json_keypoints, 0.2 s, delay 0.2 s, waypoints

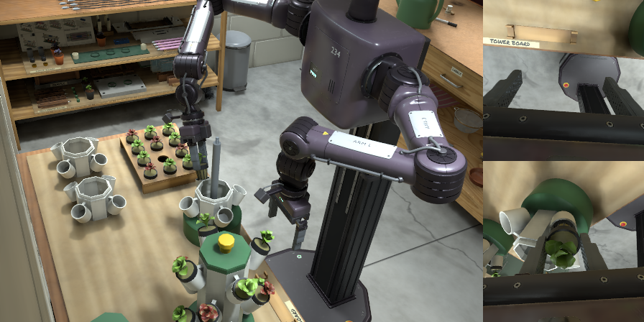R 439 -107 179, 1 50 -87, -71 -61 -35, 43. L 364 249 220, 0 0 -100, 0 -100 0, 110. Base. Camera 926 983 1138, -39 -68 -62, -89 44 8
{"right": {"points": [438.3, -166.8, 282.7, 461.6, -88.0, 189.7, 416.8, -126.0, 167.5]}, "left": {"points": [363.6, 249.6, 340.3, 364.1, 184.4, 220.5, 364.4, 314.1, 220.1]}, "base": [0.0, 0.0, 0.000]}

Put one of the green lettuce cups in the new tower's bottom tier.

{"right": {"points": [438.4, -152.2, 259.6, 459.9, -75.2, 165.6, 419.3, -109.6, 145.4]}, "left": {"points": [363.1, 250.3, 339.7, 363.8, 184.9, 220.0, 364.6, 314.7, 219.5]}, "base": [-0.2, 0.5, 0.000]}
